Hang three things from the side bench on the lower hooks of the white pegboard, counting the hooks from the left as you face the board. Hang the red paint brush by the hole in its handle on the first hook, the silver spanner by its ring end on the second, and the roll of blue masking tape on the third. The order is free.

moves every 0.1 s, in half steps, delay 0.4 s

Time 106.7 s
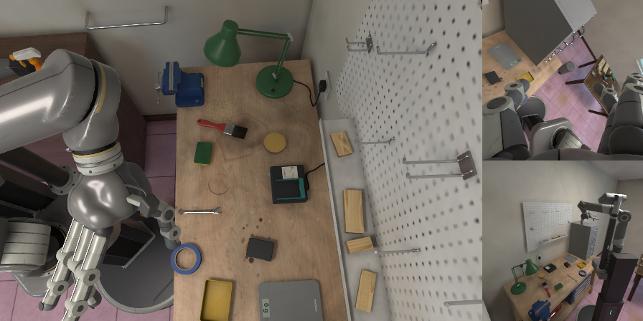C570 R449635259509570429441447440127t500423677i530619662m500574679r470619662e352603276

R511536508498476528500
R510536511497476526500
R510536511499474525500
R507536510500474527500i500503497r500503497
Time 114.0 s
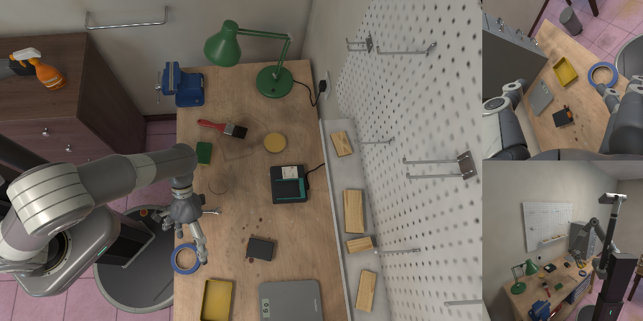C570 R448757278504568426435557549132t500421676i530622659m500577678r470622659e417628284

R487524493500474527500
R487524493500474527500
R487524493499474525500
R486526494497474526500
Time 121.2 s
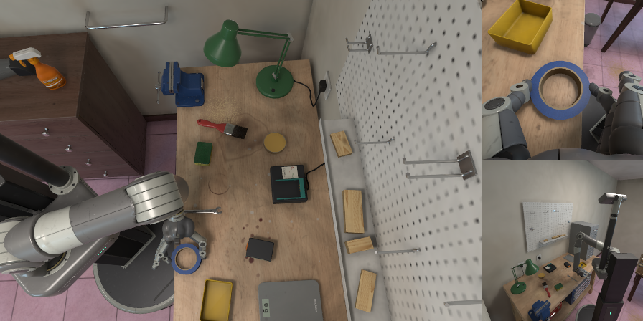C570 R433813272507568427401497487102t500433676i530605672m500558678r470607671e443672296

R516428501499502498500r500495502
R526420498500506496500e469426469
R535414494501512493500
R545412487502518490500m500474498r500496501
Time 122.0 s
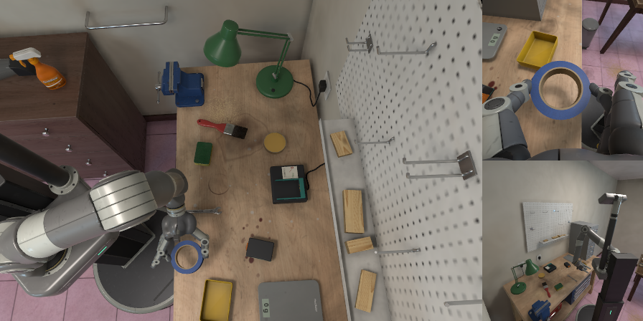C570 R440786272506569428400501493102t500433676i530606672m500559678r470597675e431644285

R551416481511528481500
R547424486514528479500
R546430488516528479500
R546434488517526480500
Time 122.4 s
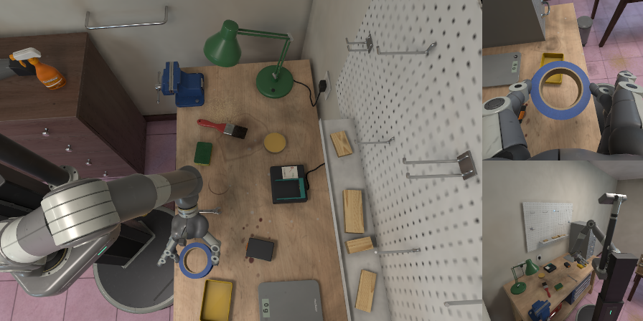C570 R453766268501572430402514513102t500433676i530606672m500559678r470594676e419630277

R546438493519524479500
R544442498519524479500
R544446498521522480500
R547446501521520479500
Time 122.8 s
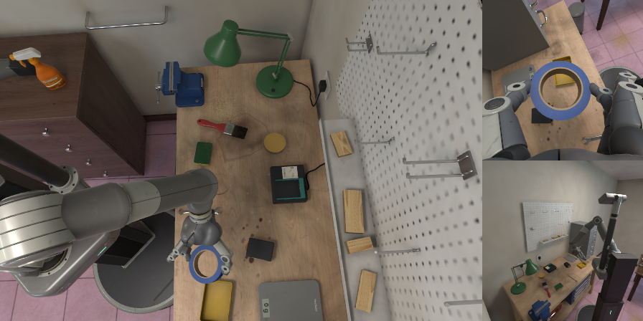C570 R463750265498580439410525536102t500433676i530606672m500559678r470594676e408620270

R548446503522520478500
R548446503522520478500
R549446505522520478500
R551444504522518476500
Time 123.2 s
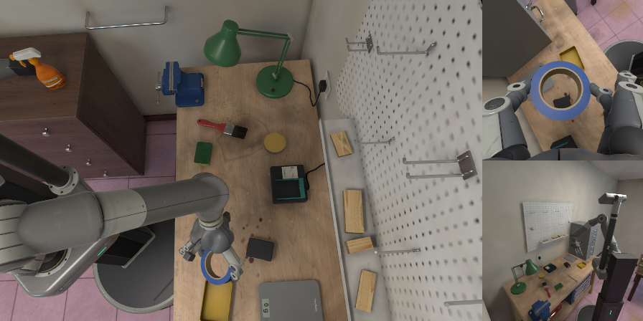C570 R472739265501587451421530553102t500433676i530606672m500559678r470594676e402616267

R553442503523518475500
R553440503523518475500
R553438503523516475500
R553436503523516475500
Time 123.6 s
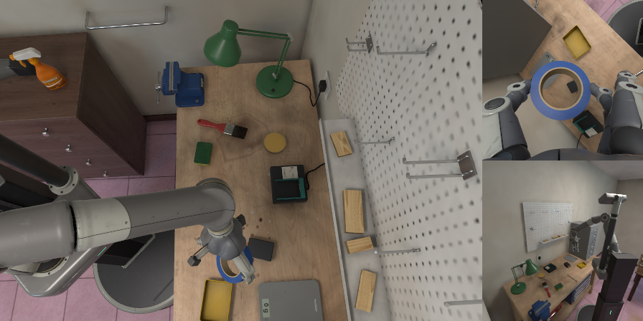C570 R485725266511594468438532572102t500433676i530606672m500559678r470594676e393613263

R555432502522516473500
R552430501522516473500
R550428497523516475500
R548422494522516473500
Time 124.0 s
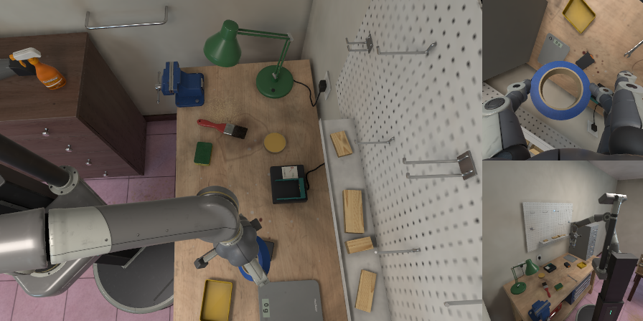C570 R495714267523595480453529583102t500433676i530606672m500559678r470594676e389611262

R547418492520514472500
R546416493520514472500
R547416492522514473500
R549422491522512476500
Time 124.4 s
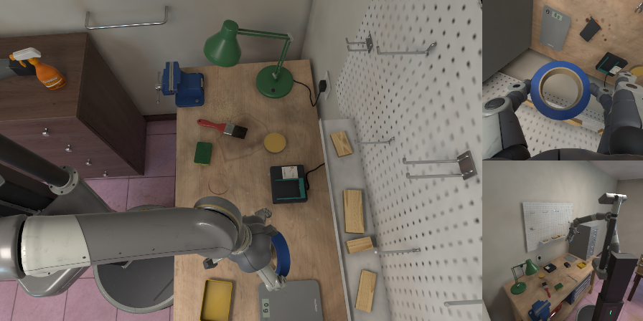C570 R509696267542591494472519594102t500433676i530606672m500559678r470594676e384609261

R552432492518510478500
R558448496513508482500
R562462498508504489500
R565478501504502496500
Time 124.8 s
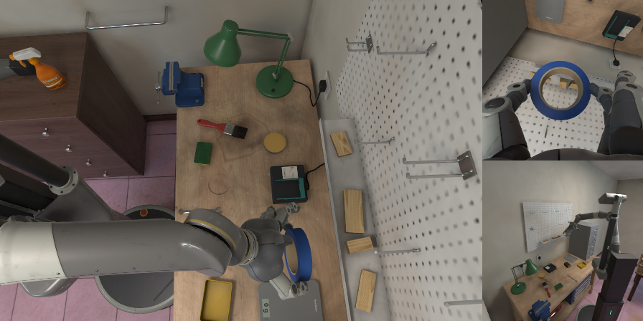C570 R520677266559581502486508599102t500433676i530606672m500559678r470594676e382609260

R565488501
R560494504501500497500
R555494504
R548496503
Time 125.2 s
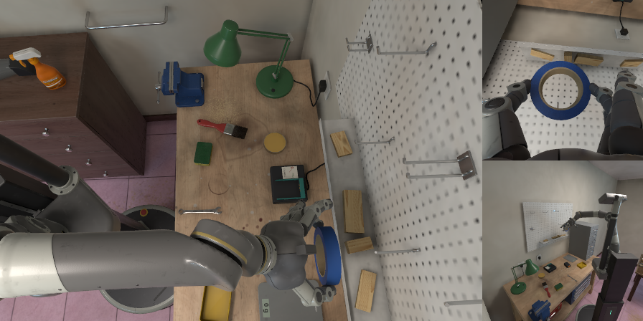C570 R532667265567574506491501600102t500433676i530606672m500559678r470594676e387611257

R544498503
R539500503
R537502502
R530506503
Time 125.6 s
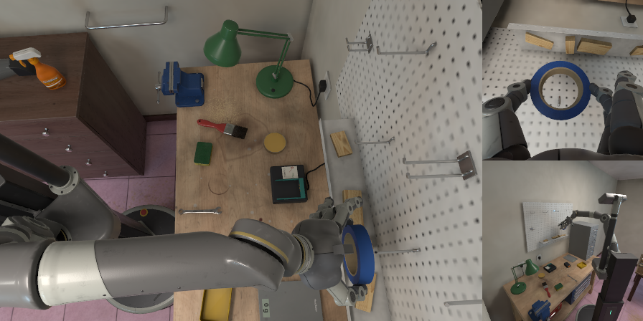C570 R547665266568573506491499600102t500433676i530606672m500559678r470594676e403619255

R522512500
R515518499
R509522500
R504522500
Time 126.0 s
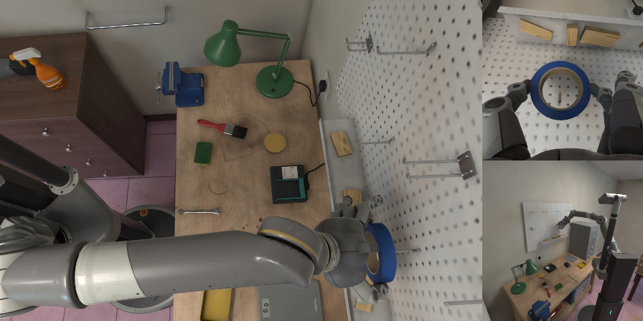C570 R555665266568573506491499600102t500433676i530606672m500559678r470594676e410624255

R503518501
R500512500
R499508498
hold
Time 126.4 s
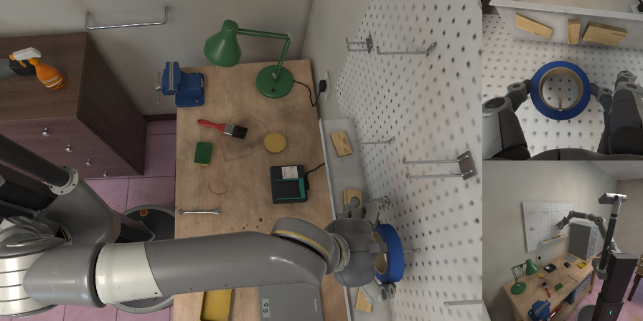C570 R559670267568573506491500600102t500433676i530606672m500559678r470594676e414627255

hold
R502508499
hold
hold
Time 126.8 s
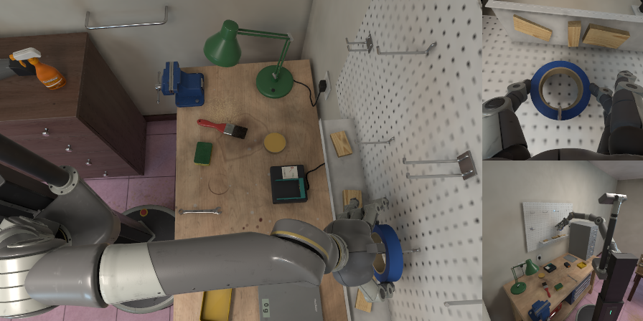C570 R559672267568573506491500600102t500433676i530606672m500559678r470594676e414627255

Rt500513502i500503498m500477499r500502500
Rt500504504i500505496m500490503r500509496
Rt500490504i500509494m500508504r500519490
Rt500477500i500516488m500527501r500522487
Rt500481499i500516487r500517489
R500500500i500511491r500514489
Rt500496499i500508492m500511497
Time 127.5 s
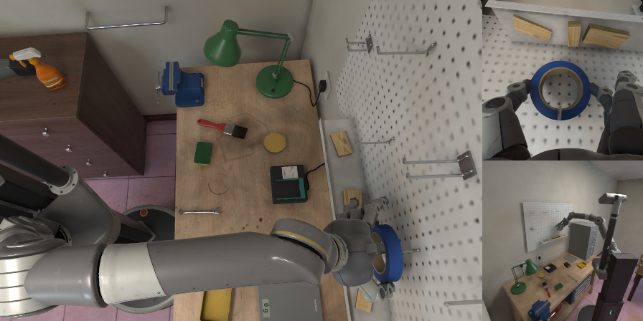C570 R559672267569573506491500600104t500432677i530607671m500559679r470599674e414627255

Rt500497500i500507494
Ri500505496
Rt500496499i500505496
R490494498t500506499m500492500
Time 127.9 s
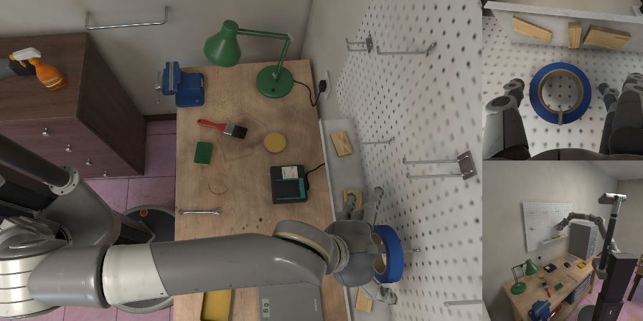C570 R560673267568573506491500600148t500413677i530618663m500584680r470619662e414627255

R474486497t500510499m500488500
R456476497m500488500
R439468499t500508499m500489500
R432478503t500507499m500489499
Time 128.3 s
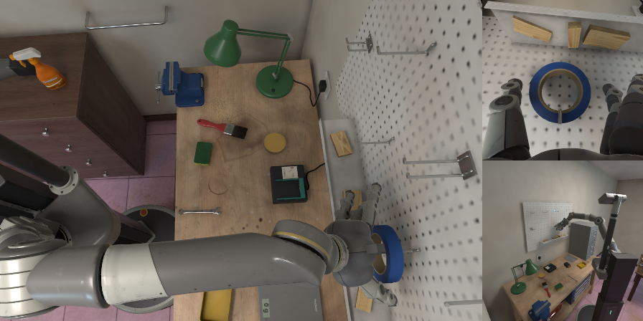C570 R560673267568573506491500600152t500409677i530624658m500590678r470624657e414627255

R432500512499500503500t500507500m500489500
R436522519501500506500t500507500m500489500
R436538525501500506500t500507500m500488500
R436550529501500506500t500508500m500488500
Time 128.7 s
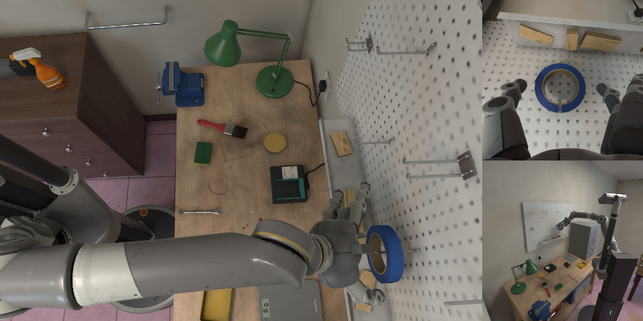C570 R551668266568573506491500600133t500420676i530623658m500576678r470624657e405620254

R435560535502500508500t500508500m500488500
R436570538502500508500t500508499m500488500
R440578541502500508500t500509499m500488495
R440580541502500508500t500509500m500488490
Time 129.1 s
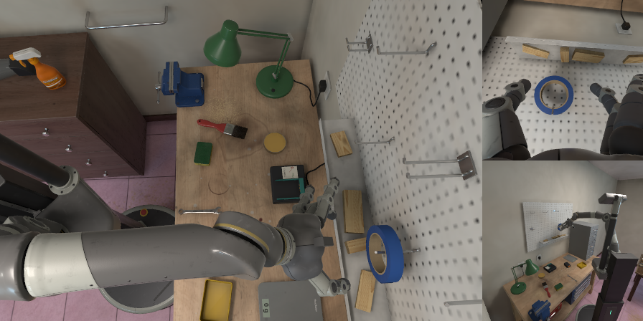C570 R536672270567574506492499600111t500428676i530623658m500563678r470624657e391613257

R438580542502500508500t500510500m500487483
R436580543500500509500t500510500m500489486
R437580540500500509500t500510500m500489492
R437580540501500511500t500511493m500490497
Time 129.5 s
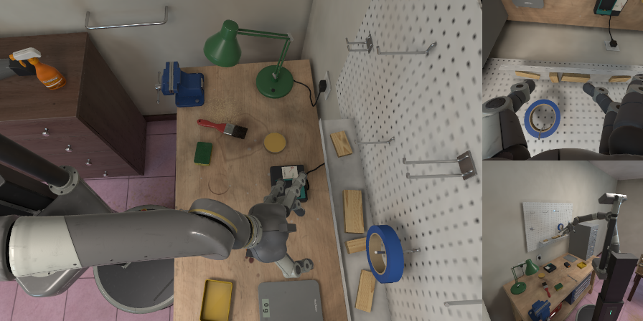C570 R520690279562578507492497600084t500438676i530623658m500545676r470624657e382608263

R437580540501502511500t500512489m500494500
R436578538502502513500t500512485m500495500
R436578537500500513500t500513487
R436580532499500516500t500510492
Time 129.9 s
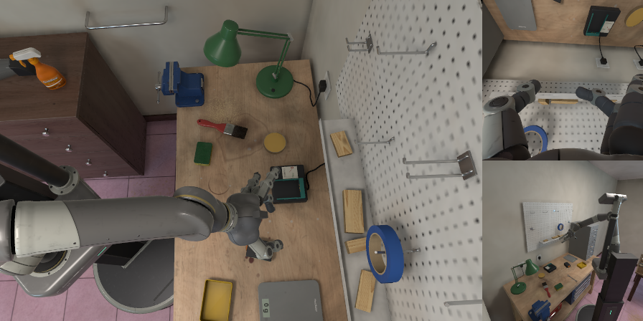C570 R506708289558581507492497600059t500448676i530623658m500531660r470624657e379607266

R436580532498500519500t500508496
R433580531497500521500t500505499
R432580529497502521500t500505500
R434580529497502521500i500502498
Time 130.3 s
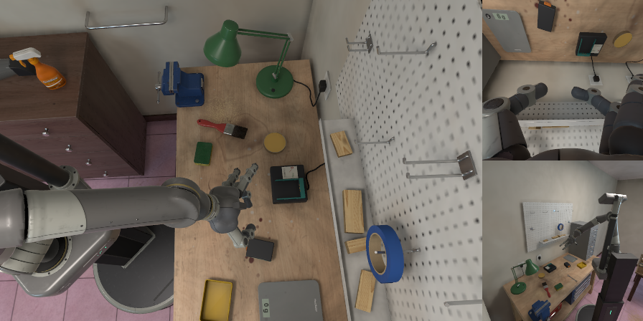C570 R491726297550586507494496600037t500465660i530623658m500525660r470624657e381608269

R434580529497500521500
R434580529497500521500
R433580527497502521500
R434580529497502521500
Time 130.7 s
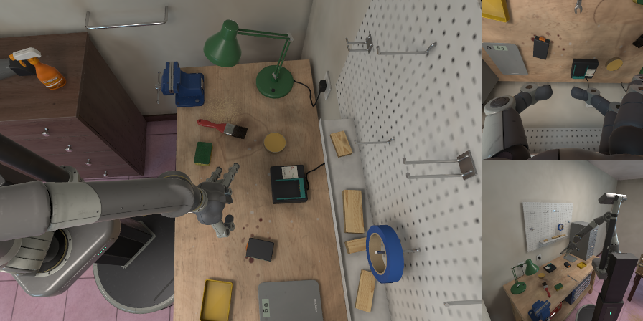C570 R476744304536593505495497600029t500471658i530623658m500524660r470624657e389610272

R433580527499502521500i500503497
R436580525499500521500
R438580524498500519500
R443580520497500517500
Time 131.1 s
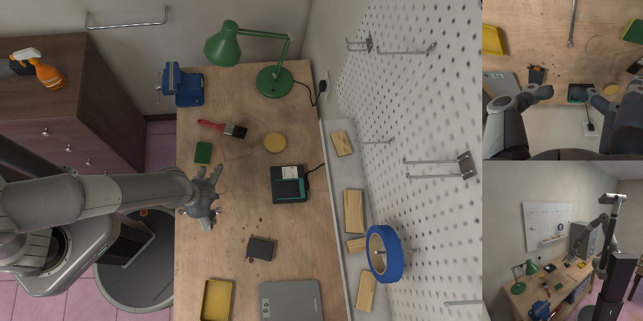C570 R463760309523597503496498600028t500473658i530623659m500524660r470624657e397614275

R447582515498500514500
R460574509500500509500
R472560498
R482544496
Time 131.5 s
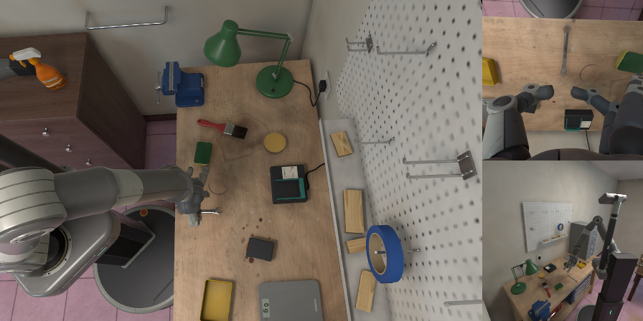C570 R448778315507600501498499600028t500473658i530622659m500524660r470624657e410622282

R489530496
R495516498
R497508499
hold
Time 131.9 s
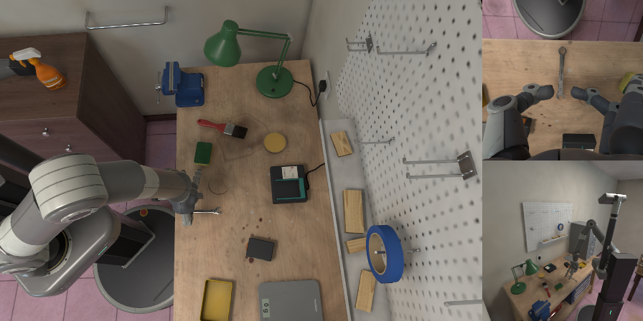C570 R439795317500600500498500600028t500473658i530622659m500524660r470624657e419632291

hold
hold
R504514498
R506532499
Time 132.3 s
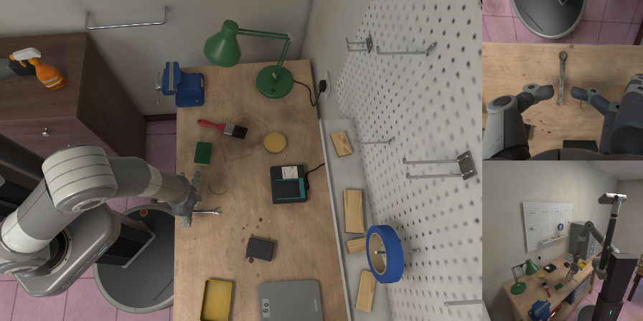C570 R437799316500600500498500600028t500473658i530622659m500524660r470624657e421635296

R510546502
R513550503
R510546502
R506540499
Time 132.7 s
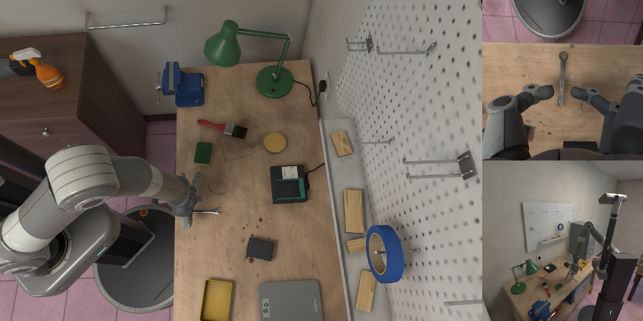C570 R438803316500600500498500600028t500473658i530622659m500524660r470624657e423638298

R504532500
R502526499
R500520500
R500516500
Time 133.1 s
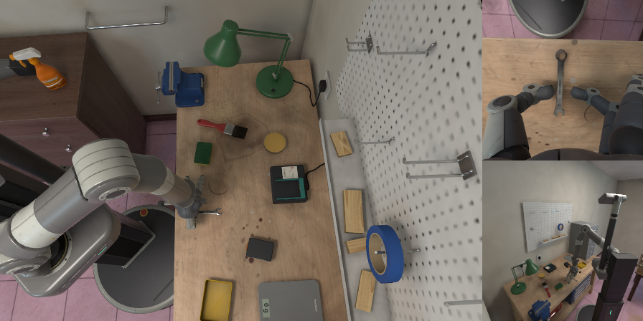C570 R440812316500600500498500600028t500473658i530622659m500524660r470624657e427645302

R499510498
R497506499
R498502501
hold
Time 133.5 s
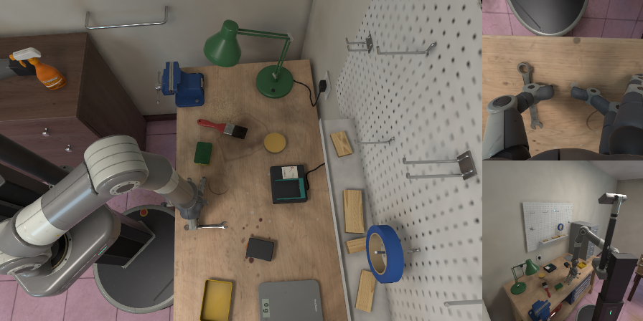C570 R441818316500600500498500600028t500473658i530622659m500524660r470624657e429650307

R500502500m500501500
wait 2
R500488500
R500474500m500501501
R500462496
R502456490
